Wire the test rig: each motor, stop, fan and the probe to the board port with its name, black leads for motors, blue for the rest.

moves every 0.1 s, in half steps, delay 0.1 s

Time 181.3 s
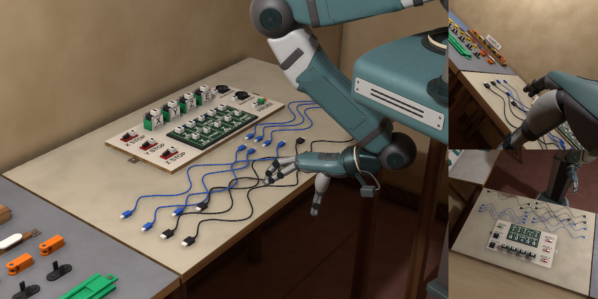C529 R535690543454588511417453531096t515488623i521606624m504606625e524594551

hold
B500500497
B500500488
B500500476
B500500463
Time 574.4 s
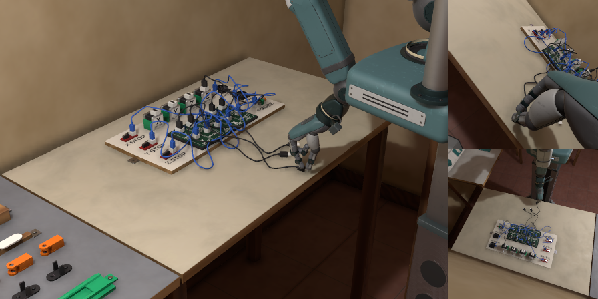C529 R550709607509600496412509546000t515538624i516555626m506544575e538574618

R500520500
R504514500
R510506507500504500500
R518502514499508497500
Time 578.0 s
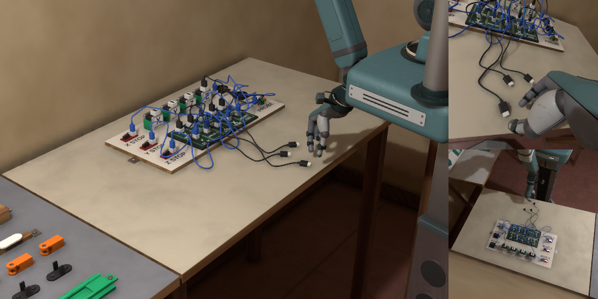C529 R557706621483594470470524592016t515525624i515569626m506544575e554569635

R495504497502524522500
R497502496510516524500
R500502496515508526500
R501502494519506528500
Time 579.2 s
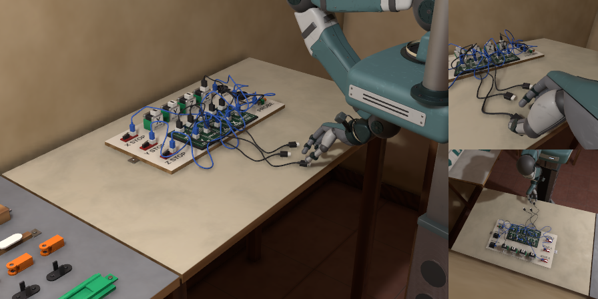C529 R553709620430571495493500600016t515525624i515569626m506544575e548611636

R494520499
R497512501
R502506501500500500500
hold
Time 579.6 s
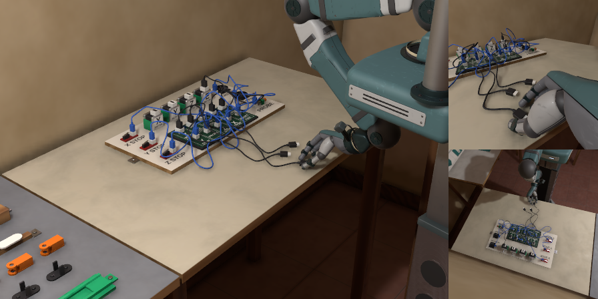C529 R551713619428570495492499600015t516526624i515569626m506544575e548615635

Ri499500500
hold
Ri499499500
Rt497499500
Rt498504500i500494500
hold
R500504500t499505500i500494500
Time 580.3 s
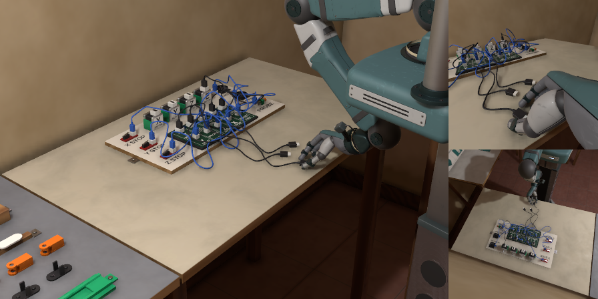C529 R551713620428569495492499600014t516526625i515567626m506544575e548616635

Rt498505500i500493500
Rt498505500i500493500
Rt498505499i500492499
Ri500494499
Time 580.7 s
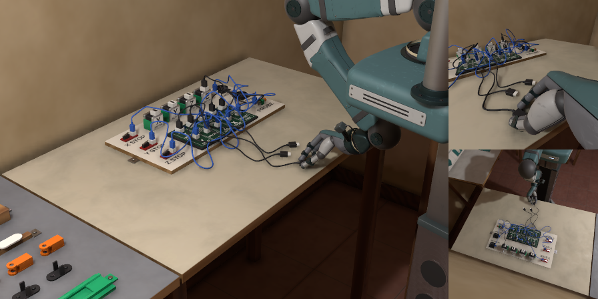C529 R551713620428569495492499600008t516530625i516563627m506544575e548616635

Rt499505498i501491497m500500499
Rt500509497i502487496m500500497
Rt500513496i502484494
Ri502486495m500500497
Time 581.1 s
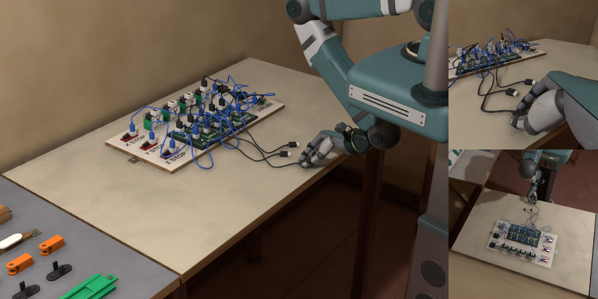C529 R551713620428569495492499600005t516531624i516560626m506544573e548616635

Rt500512497m500500497
Rm500500497
hold
Ri502487496m500500497
hold
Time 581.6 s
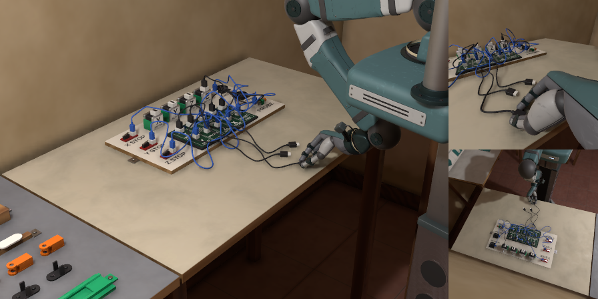C529 R551713620428569495492499600005t516532624i516559626m506544569e548616635

R500504500499498497500
R497502501502492488500m500500497
R496500503504484475500
R495500502505480469500
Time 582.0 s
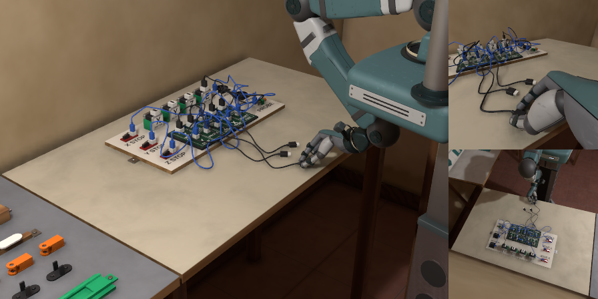C529 R551713620432573494489498599005t517532624i516559626m506544566e548614635

R495500502506478467500m500500497
R495500502506476467500
R495500502505476469500
R496502500508474472500
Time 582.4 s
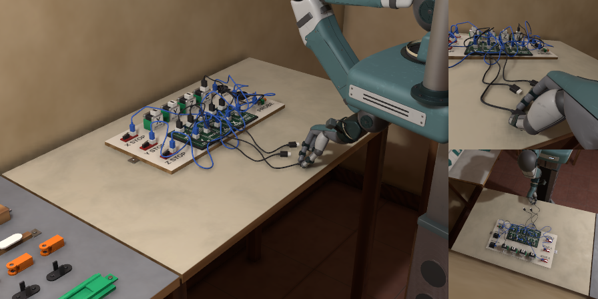C529 R551713620451586488474498596005t518531624i516559626m506544563e546602635

R496502500510474476500
R496502498512472477500
R496502498512472477500
R496502498510472476500
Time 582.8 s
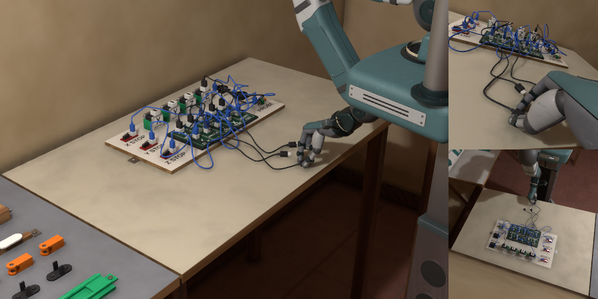C529 R550713620468594488456497590005t519532624i516559626m506544563e546593634

R496502498510472478500
R496504498511470479500t497512496m500501500
R496502498510470481500
R499498497508480486500
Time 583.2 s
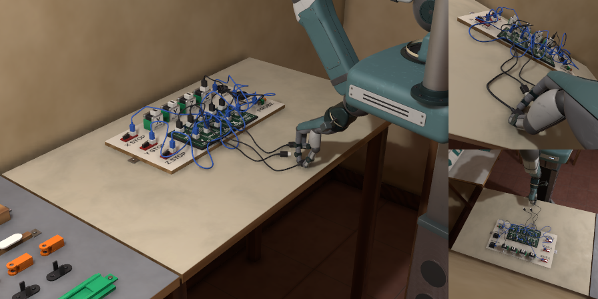C529 R550713620484598491439498579005t519532624i516559626m506545563e545586632

R501490498
R503478499
R502470501t500508498i501491497
R500476500t501505499i501494498m500500501
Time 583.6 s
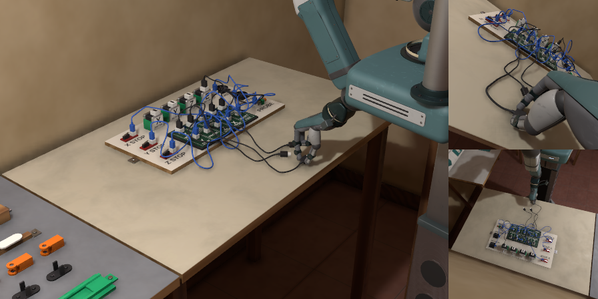C529 R550710620489599492434499576005t515532624i516559626m506545563e545582631

Rm500499502
hold
Rm500499502
R499498502
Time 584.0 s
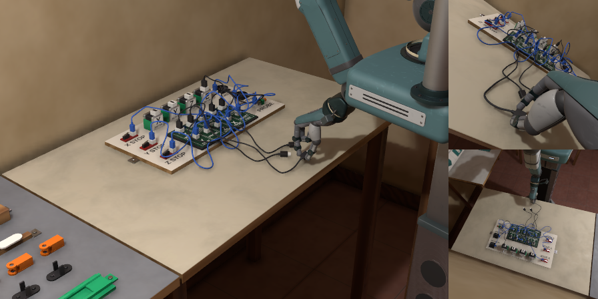C529 R550708620489599492434499575006t515531624i516560626m506544564e546578630

R485486515501498498500
R468470531504496497500
R451454549506494497500
R441444559507492495500
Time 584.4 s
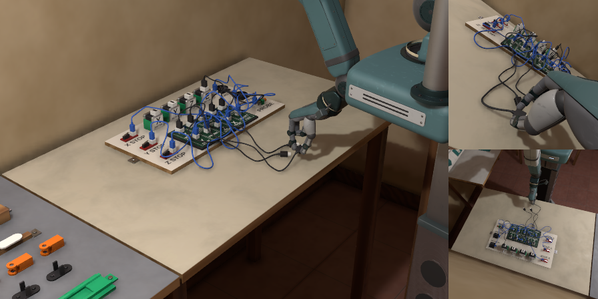C529 R546704624490599493433499574005t515531624i516560626m506544565e547573630

R434438565507490495500
R434438565507490495500t502506498i500494498m500500501
R434438565507490495500
R434442565507490495500
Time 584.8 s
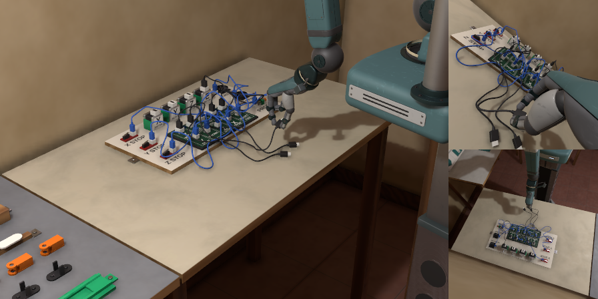C529 R533692637494600498428497569005t515531624i516560626m506544566e555554625

R432448568509488496500
R427458572510488494500
R424472575510488494500
R423484577510488494500
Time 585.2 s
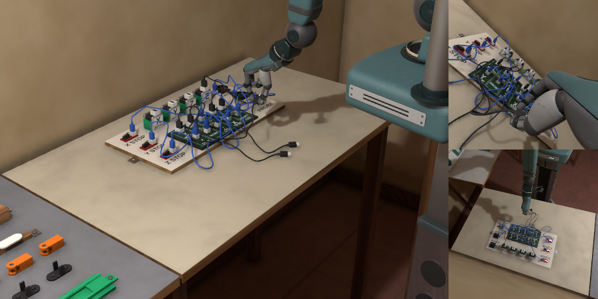C529 R519682651498600503422496563005t516532624i516560626m506544566e560545621

R423492577510488494500
R423496577510488494500t502507499i501493498
R421496576510488494500t502508499i501492498m500501499
R421496576510488494500t502509498i501491497m500501498
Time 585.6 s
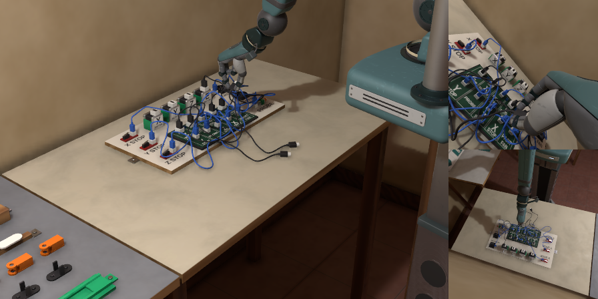C529 R503680667502599510417496556005t516532624i516560626m506544566e558549623

R423496577510488494500t502510498i502489497
R423498577510486494500t502511497i502488496m500500498
R423500577512486495500t502512496i502487496
R424506575511488497500m500500499
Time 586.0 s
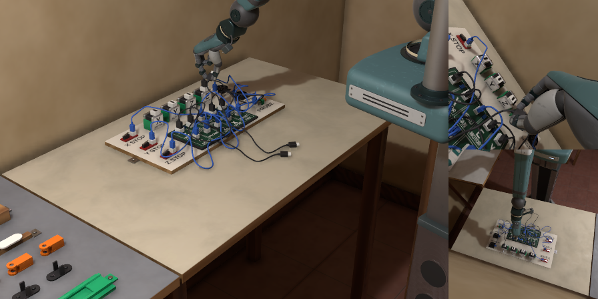C529 R487680683506598516412498547005t516532624i516560626m506545564e554558627

R434532565509490496500
R449558550506492497500
R469566529505494498500
R484554512
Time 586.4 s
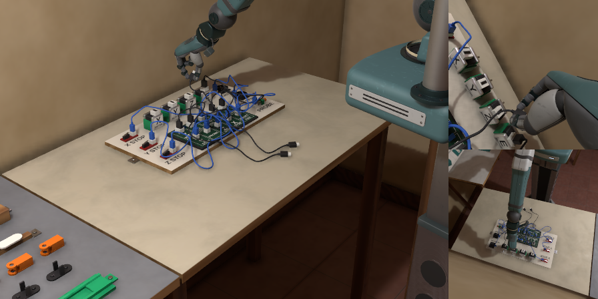C529 R475687696508597522409498541005t516532624i516560626m506545563e549574632

R496530503
R500512500t501508498i501491497
Rt501505499i501494498
Rm500500501
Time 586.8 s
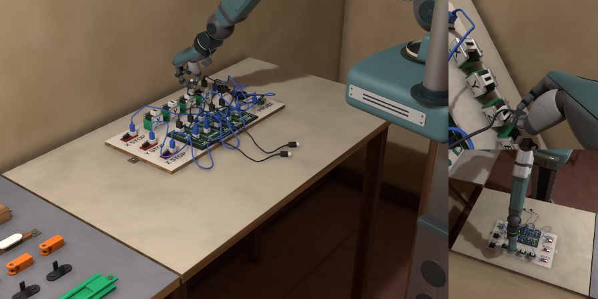C529 R474693696508597523409498540005t516532624i515560626m506545563e547582634

R501502498m500500502
R504510502
R504520505
R503522506506492497500
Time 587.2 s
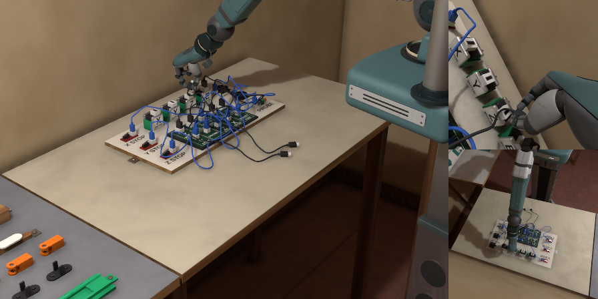C529 R474694697508597523409498540006t516532624i516560626m506545565e547583634

R500520504514484494500
R499512502521478495500
R498510499523476494500
R497510496523476494500t501507498m500500501
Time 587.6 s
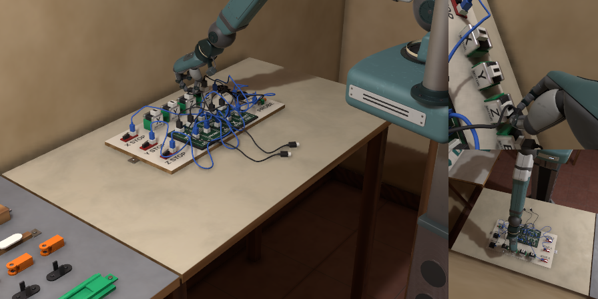C529 R474697698507594534404497529005t517532624i516559626m506545565e547586634

R496512498523476494500t500508498i501492498
R497512496526476493500t500509498i501491498m500500499
R497510496525478495500t501510497i502490497m500500498
R498510499515486497500t502511497i502489497
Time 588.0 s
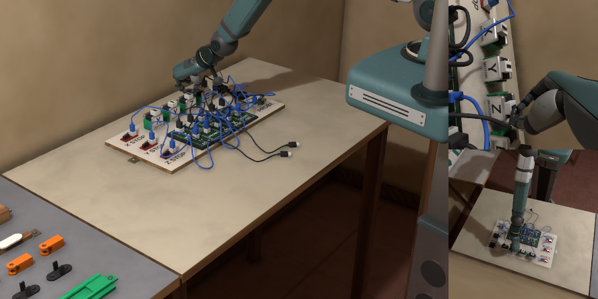C529 R473698698504586551401497512005t516532624i516559626m506545565e546587633

R500512500t502513496i502488496
Rt502511497i501490497m500500499
R500504500500500500500t502512497
R500494500t502513496i502489496
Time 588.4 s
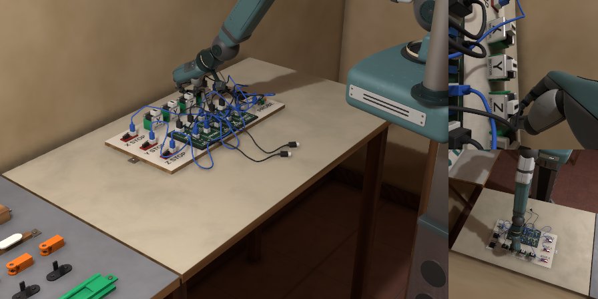C529 R473699698502584555400497508005t516532624i516559626m507545563e545588633

R501484498
R503474495491508504500
R506472492484516509500t501509498i501492498
R507474490479522514500t501505499i501495499
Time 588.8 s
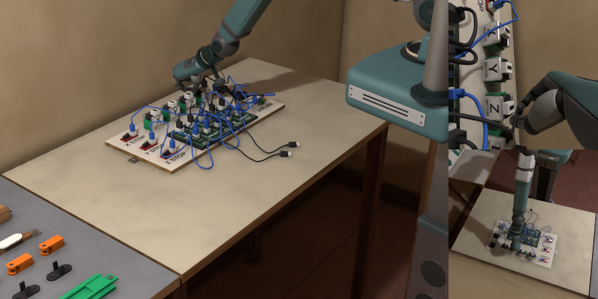C529 R473696697503586552401496511005t516532624i516559626m507545563e546585633

R507478490479524514500m500500501
R502482492478524516500i501494498m500500502
R501490494480524516500
R497494496480524516500t499506499i501492498m500500502
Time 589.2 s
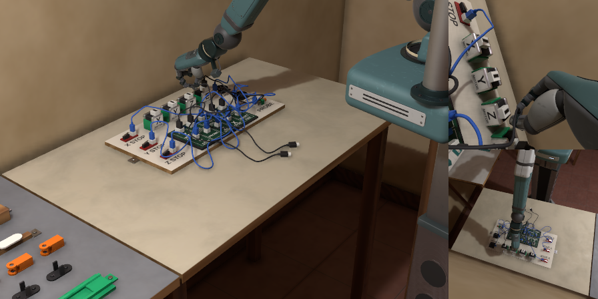C529 R474692695501592538405489529005t517532624i516560626m507545564e547579632

R497496496480524516500
R496498495482524517500
R497498496483524518500
R498500495482524520500
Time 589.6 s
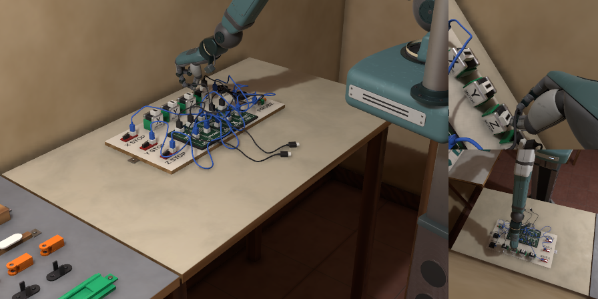C529 R473692693494596526413483546006t515531625i516559626m507545566e547578632

R498500495482522520500
R497500494485520519500
R497500496488518518500
R499502497492512511500
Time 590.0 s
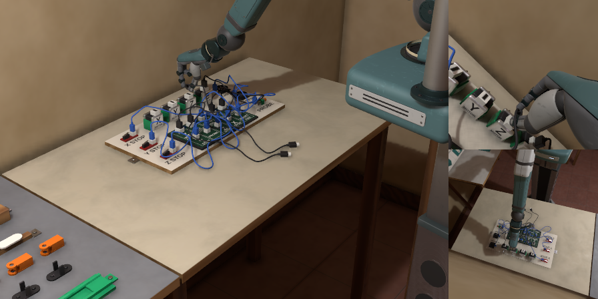C529 R472692692484597516424477561006t515531625i516559626m507545566e547578633

hold
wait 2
R503500504t501509498i501491498
R504502505i501491497
R500506500
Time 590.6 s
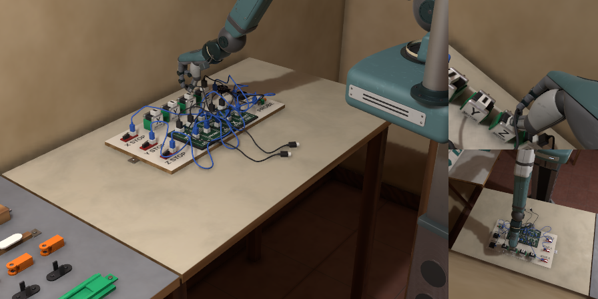C529 R472692692481597514427477564005t515531625i516559626m507545566e547579633

R490508493500498500500i501490497m500500499
R486510488
R486510488500498500500
R497508489500498500500
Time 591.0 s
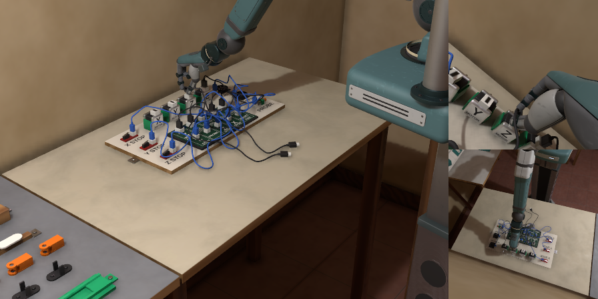C529 R471693691481597514427477564005t515531625i516558626m507545565e547580632

R507506490
R504502497
R494502506
R500502504t502509498
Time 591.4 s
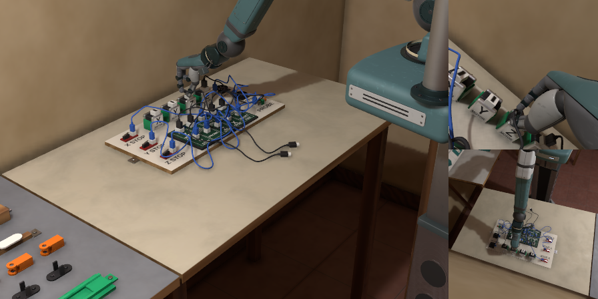C529 R471694689481597514426477563005t514531625i516558626m507545565e546581632

R508502498
R504500500
R496500507
R500502504
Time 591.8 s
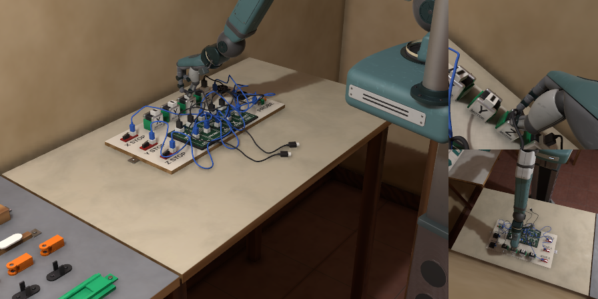C529 R471695690481597514426477563005t514531625i516558626m507545565e546581632

R508502498
R504500500t501510497i502490497
R498502508500502500500t501512497i502488496m500500499
R502504505t501513496i502487495
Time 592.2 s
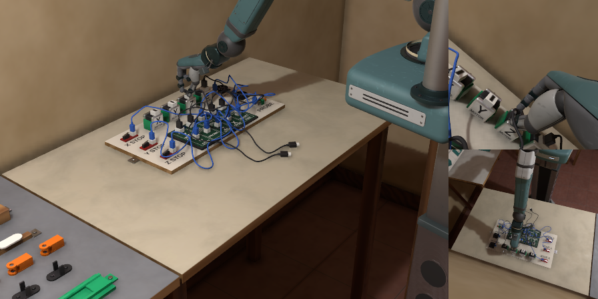C529 R471694690481597515426477563005t515531625i516558626m507545565e546581632

R510502498t501514496i502485495m500500498
R508502498t500516495i502484494
R504504502t501516495i503482494
R502504508496502495500t501516495
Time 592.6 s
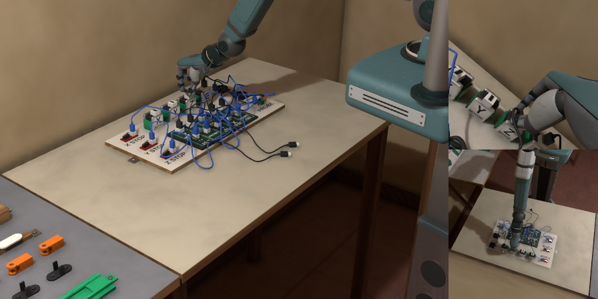C529 R472694690481597515427476564004t515532625i516559626m507545563e546581632

R505502512491502491500
R507500513490502488500
R510500512490502488500
R510502512489502487500
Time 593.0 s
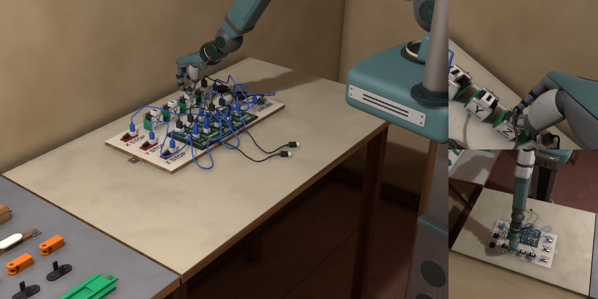C529 R472694691486598511426482565004t517533625i515559627m507545563e547581633

R510504512489502487500
R509506514489502487500
R509506514491500486500
R510508510500490487500
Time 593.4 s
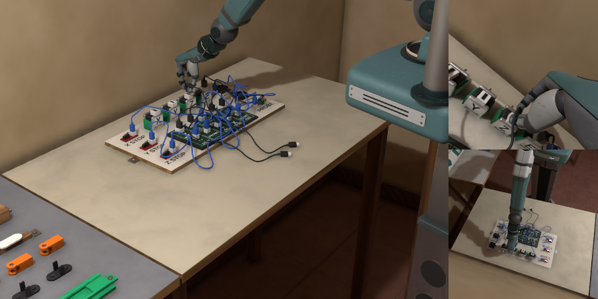C529 R473693693494600504426493567004t518533625i515559627m507545563e547581634

R508510506509482487500
R503506504505494496500t500514496i503484494
R499502502494510503500t500509497i502488496
R497502501494510503500t500508498i502489497
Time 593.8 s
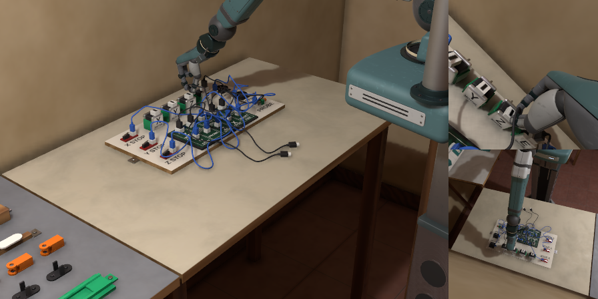C529 R474695695501600505421497562004t516533625i516559627m507545563e547583634

R496504500500498500500m500500501
Rt500509498
Rm500500502
R498500499
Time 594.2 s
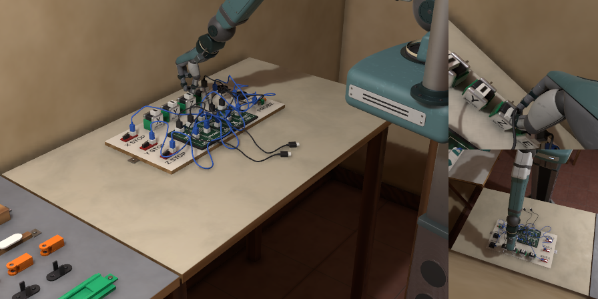C529 R474695695500600504423498564005t516531625i516558627m507545563e547584634

hold
Rt500511497
R501494498502504508500i502489496m500500499
R501488498505510516500t501511497
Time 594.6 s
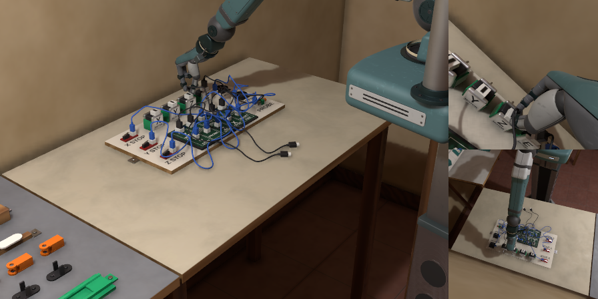C529 R474695695500600504423498564005t515531625i516558627m507545565e547584634

R499482493508508520500
R495482488511502517500m500500499
R494490486514498516500
R494498486513498514500
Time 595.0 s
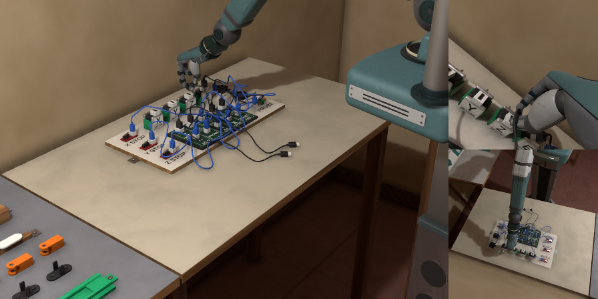C529 R473692694488599509426485566005t515531625i517558626m507545564e548580633

R498502490507498508500
hold
hold
R500500500
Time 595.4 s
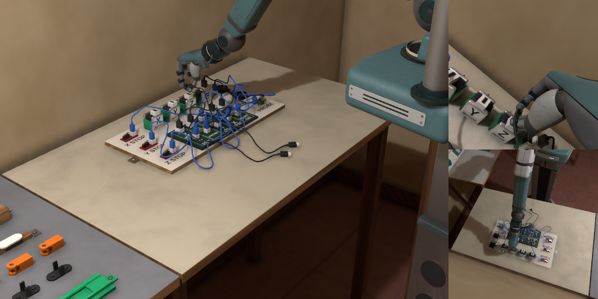C529 R472692692482597514427477564005t515531625i517558626m507545563e547579633

R499500497
R490502485500498500500
R484504475500496500500
R486514479500496500500
R496520491
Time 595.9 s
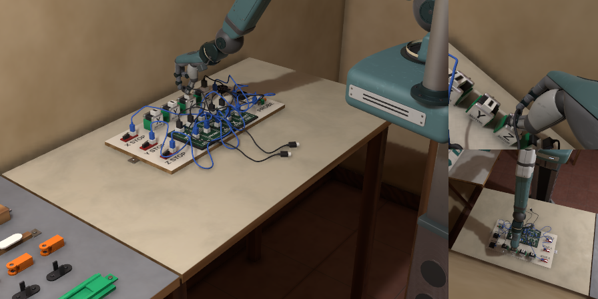C529 R470692689481597514426477563005t515531625i517558626m507545563e546579632

R504516502
R505506507500502500500
R507500508
R507498508500502500500
